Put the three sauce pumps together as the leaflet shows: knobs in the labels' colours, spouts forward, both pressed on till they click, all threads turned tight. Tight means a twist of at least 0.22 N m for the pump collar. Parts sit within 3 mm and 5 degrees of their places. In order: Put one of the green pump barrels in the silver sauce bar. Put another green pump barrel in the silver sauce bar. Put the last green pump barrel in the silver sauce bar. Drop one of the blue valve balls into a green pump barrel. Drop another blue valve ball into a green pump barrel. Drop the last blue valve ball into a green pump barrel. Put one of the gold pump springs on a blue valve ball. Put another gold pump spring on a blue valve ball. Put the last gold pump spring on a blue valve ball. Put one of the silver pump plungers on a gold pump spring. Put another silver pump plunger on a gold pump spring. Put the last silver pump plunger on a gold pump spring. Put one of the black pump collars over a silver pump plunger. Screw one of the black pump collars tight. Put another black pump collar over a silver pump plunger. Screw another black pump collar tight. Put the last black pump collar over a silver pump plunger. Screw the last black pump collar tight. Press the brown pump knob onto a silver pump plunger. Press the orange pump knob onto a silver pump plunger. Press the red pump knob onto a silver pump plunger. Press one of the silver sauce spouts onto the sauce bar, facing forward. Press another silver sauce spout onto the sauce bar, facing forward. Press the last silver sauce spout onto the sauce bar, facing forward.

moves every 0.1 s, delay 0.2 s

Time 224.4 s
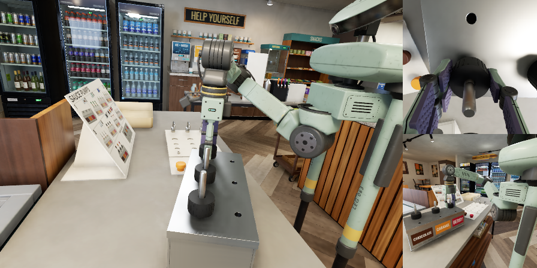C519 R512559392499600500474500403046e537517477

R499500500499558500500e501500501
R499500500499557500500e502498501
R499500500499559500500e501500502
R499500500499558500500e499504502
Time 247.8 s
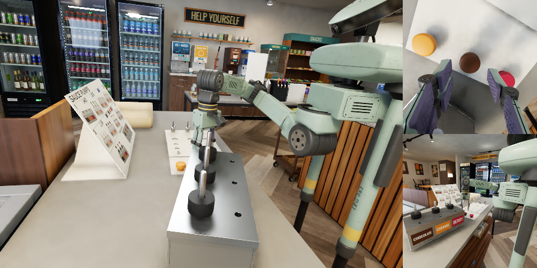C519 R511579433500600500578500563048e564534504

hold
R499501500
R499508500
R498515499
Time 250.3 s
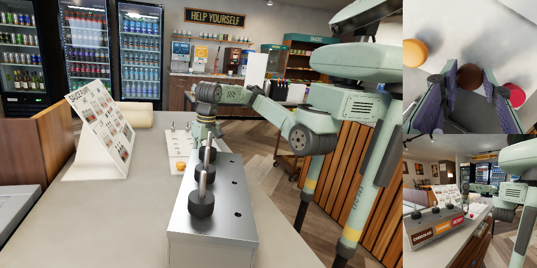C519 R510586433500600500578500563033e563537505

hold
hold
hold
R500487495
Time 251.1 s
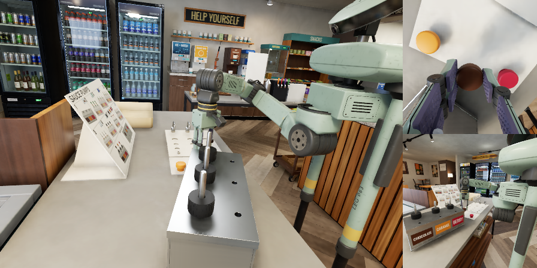C519 R510573429500600500578500563033e561531502

R499452472500497500500e484467476
R498455467500496500500
R498460463500496500500
R498462461500496500500
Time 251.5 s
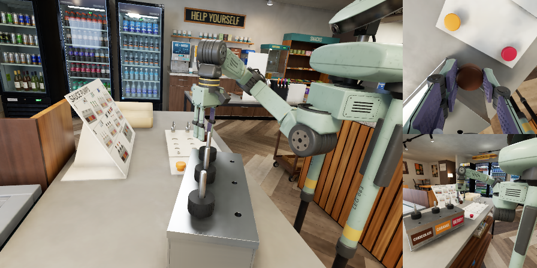C519 R509552418499600500575500566033e553518492

R497464459500496500500
R497472455500495500500e474484461
R497481449500495500500e468493457
R497492446500494500500
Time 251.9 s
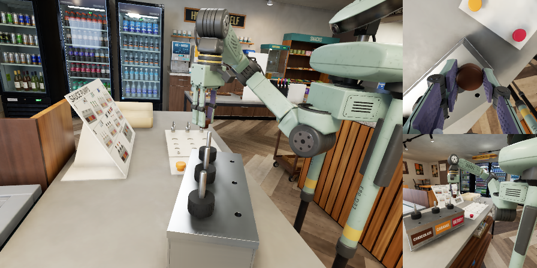C519 R507537400500600500571500571033e543508477

R496498444499494500500e469501454
R497501444499494500500e470506452
R497502443499494500500e475504450
R496502443500494501500
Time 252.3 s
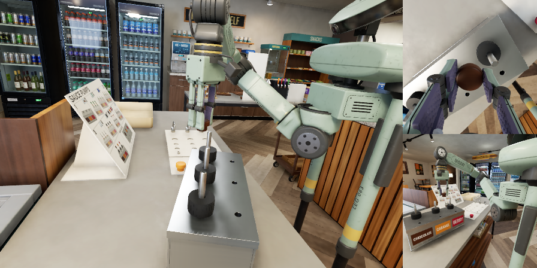C519 R506535377501600500564499577033e530508457

R497500443499494501500
R497501445499494501500
R496502448499495500500
R496504458499497501500e498500461
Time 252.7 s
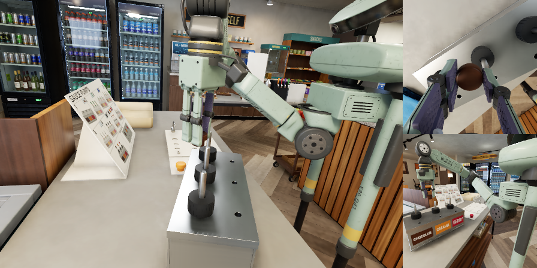C519 R504535354500600501557499582033e523508435

R498506471499498501500e499500473
R499504485e500501488
hold
hold
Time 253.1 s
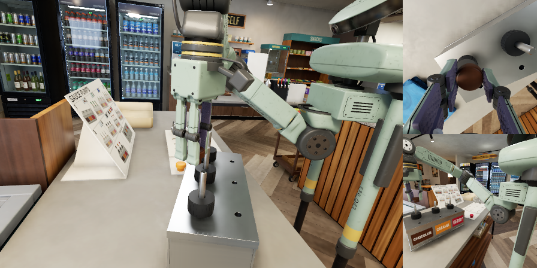C519 R503537340500600500554500584033e522508422

R499500501
hold
hold
R505500497
R510501494
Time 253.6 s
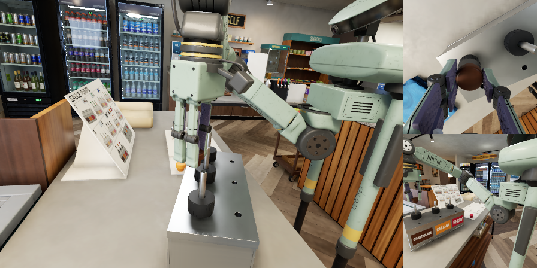C519 R503537340500600500554500584033e522508422

R512501492
R511501493e497504494
R506503496e494509495
R502506499e493511497
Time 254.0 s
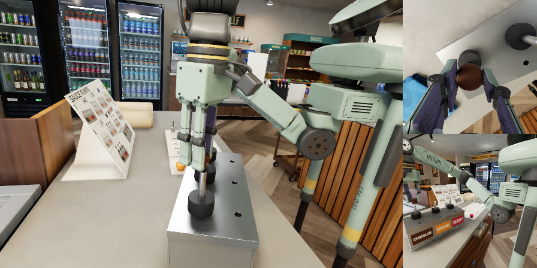C519 R506537337500600500554500584033e522508420

R500508500
R500507500
R500504500
hold
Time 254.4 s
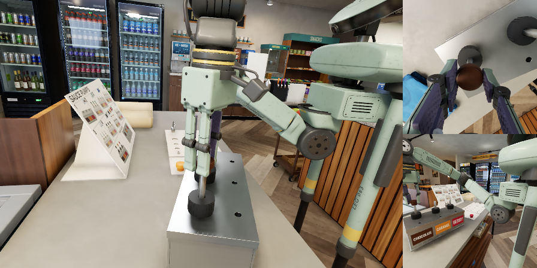C519 R507540337500600500554500584033e520512420

hold
R500504500
R500508500
R500511500
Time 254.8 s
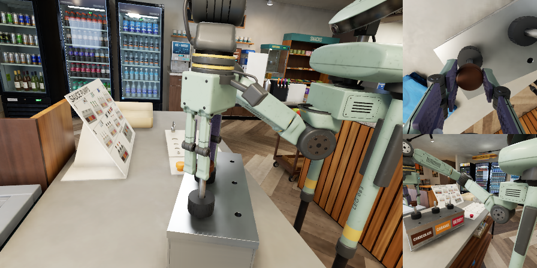C519 R507541337500600500554500584033e519512420

R500513500
R499517500
R498520500
R498520500
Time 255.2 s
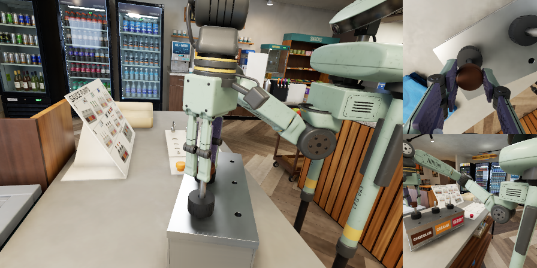C519 R508542337499600499554501584033e519513421

hold
hold
R497512500
R497505500
R498501500
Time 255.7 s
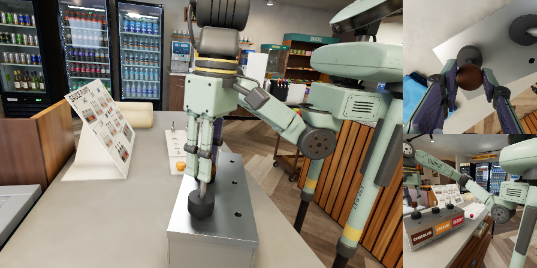C519 R508542337499600499554502584033e519513421

R499496500
R499493500
R499491500
hold
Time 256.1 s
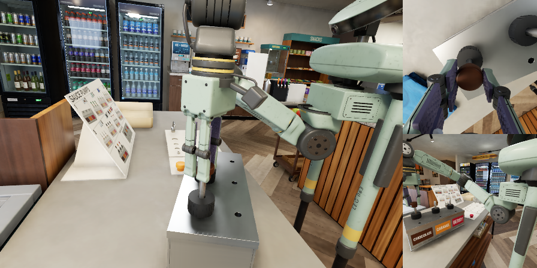C519 R508541337500600500554500584033e519513420

R500498501
hold
hold
R500503500e501498501
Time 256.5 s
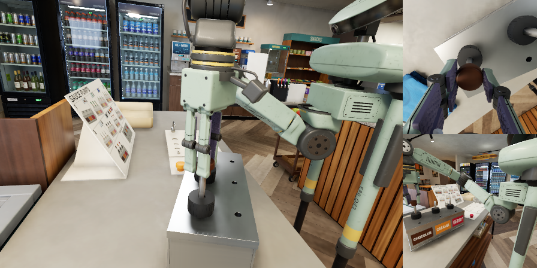C519 R508539337500600499554500584033e519512420

R500508500501500500513e500499502
R500508500e499502501
R499504500e500501501
Re500501500
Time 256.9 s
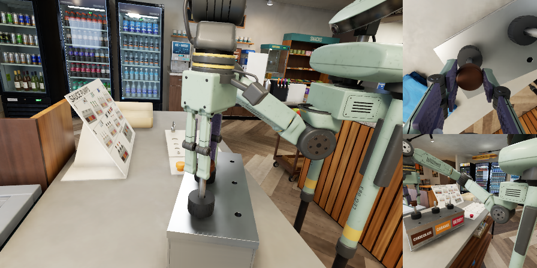C519 R508541337500600500554500584036e519512421

hold
hold
hold
R500487501
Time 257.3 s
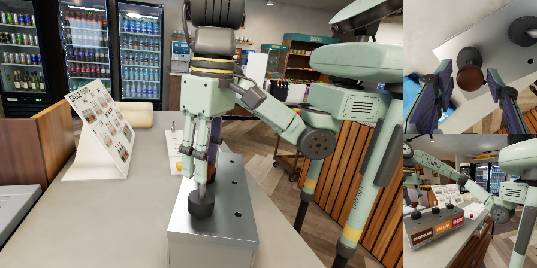C519 R507542337500600500554500584046e519513420

R500476504
R498476514
R494486527
R490494542500499500500e501499538
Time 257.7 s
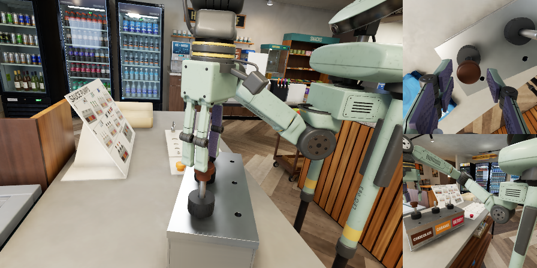C519 R507535339500600500554500584046e521510421

R489500551e501503548
R489503557500498500500e502507552
R488505558e503511551
R488507556501498500500e505513548
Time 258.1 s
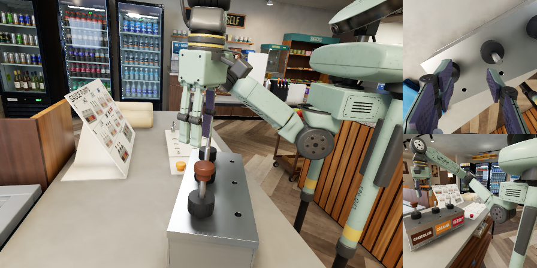C519 R503534360500600499553501585046e522511440

R489509556501498500500e507515546
R489514555e514511548
R489520553501499499500e519508547
R489525550501498499500e520511545
